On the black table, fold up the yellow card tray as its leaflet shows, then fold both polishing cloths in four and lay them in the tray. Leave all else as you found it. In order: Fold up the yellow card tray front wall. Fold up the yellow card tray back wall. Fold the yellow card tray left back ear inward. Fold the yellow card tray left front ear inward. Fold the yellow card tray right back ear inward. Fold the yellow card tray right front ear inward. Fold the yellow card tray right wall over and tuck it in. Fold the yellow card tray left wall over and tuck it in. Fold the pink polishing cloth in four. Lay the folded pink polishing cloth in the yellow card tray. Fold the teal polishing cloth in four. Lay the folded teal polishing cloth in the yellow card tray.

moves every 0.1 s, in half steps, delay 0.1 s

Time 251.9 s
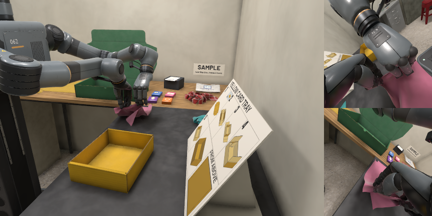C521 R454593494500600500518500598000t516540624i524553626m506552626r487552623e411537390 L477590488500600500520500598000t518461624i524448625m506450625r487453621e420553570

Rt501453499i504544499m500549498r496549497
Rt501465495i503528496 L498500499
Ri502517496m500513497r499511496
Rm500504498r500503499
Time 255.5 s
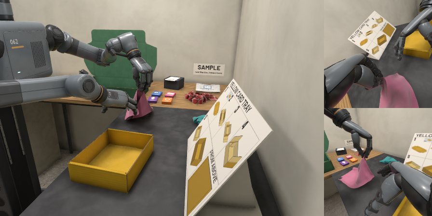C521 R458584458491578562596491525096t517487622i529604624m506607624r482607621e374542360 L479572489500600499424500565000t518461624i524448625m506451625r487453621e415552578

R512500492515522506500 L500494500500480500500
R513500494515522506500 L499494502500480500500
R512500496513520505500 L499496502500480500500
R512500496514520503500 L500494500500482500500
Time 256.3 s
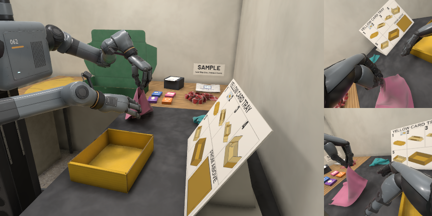C521 R465583456509562578600497491096t517487622i529604624m506607624r482607621e365560365 L479570489500600500408500540000t518461624i524448625m506451625r487453621e417553575

R508502501511516504500 L500498500502486501500
R506500500507512503500 L500500500502490501500
L500500500
hold
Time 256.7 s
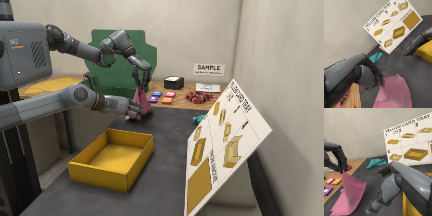C521 R467583456515557581598500482096t517487622i529604624m506607624r482607621e363565368 L480570489500600500405500532000t518461624i524448625m506451625r487453621e418553574

hold
hold
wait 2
L497500501
hold
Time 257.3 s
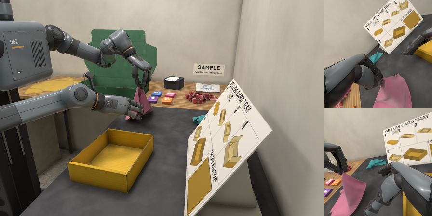C521 R467583456515557580598500482096t517487622i529604624m506607624r482607621e363565368 L479570489500600500405500532000t518461624i524448625m506451625r487453621e417553574

hold
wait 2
R494496493493490495500t500505502i499495501m500494500r500495500 L493498502500510500500
R486492486488482493500t500511502i499489501m500488500r501489500 L488498504500522500500
R483488483484478492500t500511501i499490500m500488500r501489500 L485500507500528500500
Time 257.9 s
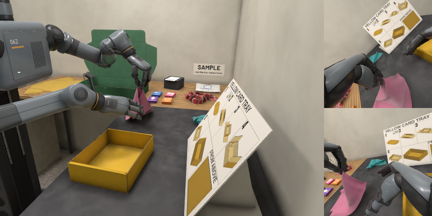C521 R466582455512560579599498486095t517490623i528600626m506603624r482603621e364560365 L478570489500600500407500537000t518461624i524448625m506451625r487453621e416553575

R483488483483476494500t500506500i499494498m500495500r501490500e514422463 L482502508500530500500
R483490483483476494500t500504500i500500499m500495500r500496500e515420467 L482500508500530500500
R482492485482476491500t500503500i500501500m500498500r500497500e512426474 L483500506500528500500
R482494485482476491500t500508501i500497501m500496500 L483502506500530500500
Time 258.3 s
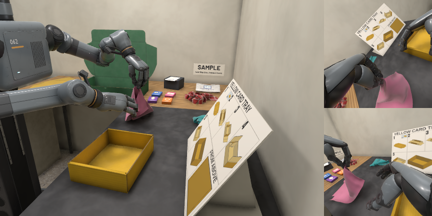C521 R462581452503569572600492504077t517500624i528592625m506593624r483593621e366545358 L475570491500600500417500556000t518461624i524448625m506451625r487453621e413552580

R482494487482476491500t500502500i500498500m500499500 L481502506497530501500
R481494489481476493500t500505500i500496500m500498500 L480502507499530502500
R480494490483476494500t500498499i500501499m500500501 L480502507500530500500
R479496494483476494500m500500501 L479502505500530500500
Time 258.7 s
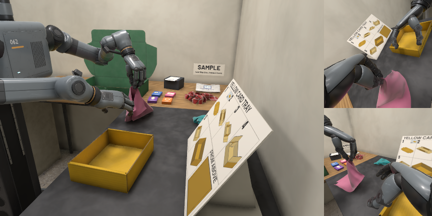C521 R457580449495578562596487523069t517505624i527589625m506591624r483591621e368532355 L471571492500600500432500573000t518461624i524448625m506451625r487453621e409551584

R478496496482476491500i500502500m500501500 L479502505500530500500
R480498497485476490500m500500499 L479502505500532500500
R479498499488476487500 L479502505500532500500
R477500500491476484500 L479504505499530502500
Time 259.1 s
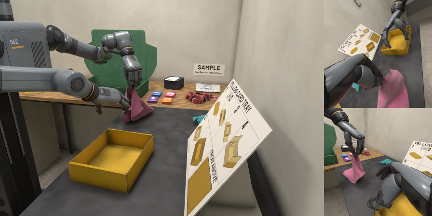C521 R453580447491585553591485539073t517502623i528591625m506592625r483591621e368527355 L467571493500600500448500585000t518461624i524448625m506451625r487453621e408550586

R477502500494476481500 L477504504499530502500
R477504500496476482500 L477506504500530500500
R477506500496476482500 L477506504500528500500
R477508500496478482500 L477508504500528500500
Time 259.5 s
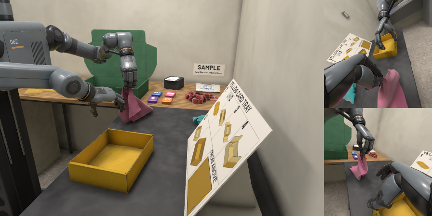C521 R447581447495588547578475557073t517502623i528591625m506592624r483591621e365524354 L461572495500600500471500596000t517461624i524448625m506451625r487453621e406549588

R477508500496478482500 L477510504502528501500
R477510500496478482500 L477510504501528503500
R478510502496478482500 L477508504499528502500
R478512502496478483500 L478510502500526500500
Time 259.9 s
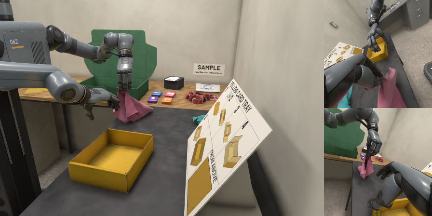C521 R443583447500590544563466570073t517502623i528591625m506592624r483591621e363524353 L456574495500600500492500600000t517461624i524448625m506451625r487453621e405550588

R480512503497480484500 L478510502500526500500
R480512501497480484500 L478510502500524500500
R480514501497480486500 L478510502500524500500
R480514503497482486500e496508500 L478510500502522501500
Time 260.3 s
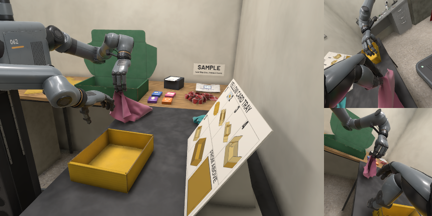C521 R438585447505591542547461579073t517502623i528591625m506592624r483591621e361527353 L452576496500600500510500599000t517461624i524448625m506451625r487453621e405550588

R482514504497484486500e496508500 L480510501501522503500
R482512504497484486500e496508500 L482508502500520500500
R483512504498484489500 L482508502500520500500
R484510503498486489500 L482508502500518500500
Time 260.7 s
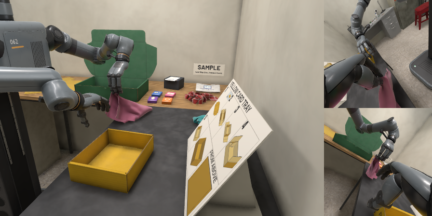C521 R434588448509591541533458585073t517502623i528591625m506592624r483591621e360529353 L448578496500600500526500597000t517461624i524448625m506451625r487453621e405551588

R486510503497488490500 L485508501499516502500
R490506503498492495500 L491506501499510502500
hold
L500500500
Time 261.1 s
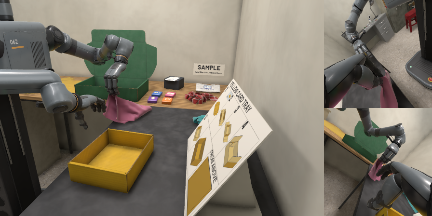C521 R432590449511591540524458588073t517502623i528591625m506592624r483591621e359530353 L445580496500600500535501594000t517461624i524448625m506451625r487453621e405552587

hold
hold
hold
hold
hold
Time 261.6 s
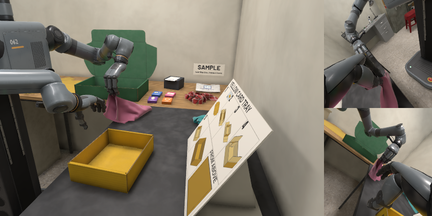C521 R432590449511591540524458588073t517502623i528591625m506592624r483591621e359530353 L445580496499600500535500594000t517461624i524448625m506451625r487453621e405552587

hold
L512510490
L524520477501498498500
L530526471501496498500
L532526471500496500500
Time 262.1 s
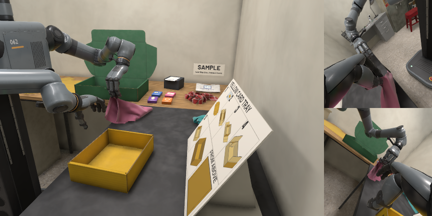C521 R432590449511591540524458588073t517502623i528591625m506592624r483591621e359530353 L449583493500600500534500594000t517461624i524448625m506451625r487453621e408554583

L532526471500496500500
L530526471
R500500500 L530528471498496499500
L532528471498496499500
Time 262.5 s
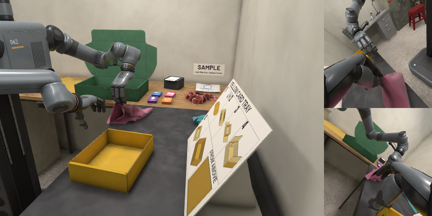C521 R432590449511591540524458588073t517502623i528591625m506592624r483591621e359530353 L456589486499600500531500595000t517461624i524448625m506451625r487453621e413557577

L531528473500496500500
L531526473501496498500
L531526473499496497500
L531528473499496497500
